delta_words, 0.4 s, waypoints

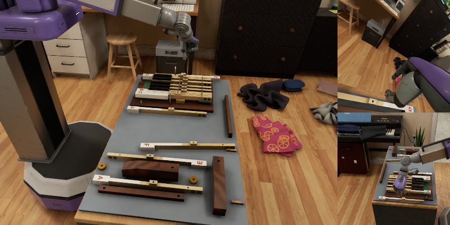R 91 541 1174, 1 100 -1, 40 1 92, 14, tips 15 24 122, 15 71 123, 6 36 86, -9 32 78, -19 32 70. Base. Camera 663, 0 61 79, 100 0 0

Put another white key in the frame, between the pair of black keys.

R left 26 down 1 away 19 ccw 45 tipleft 1 close 1t500499500i500501500m500499500r500500500l500500500 B500500500
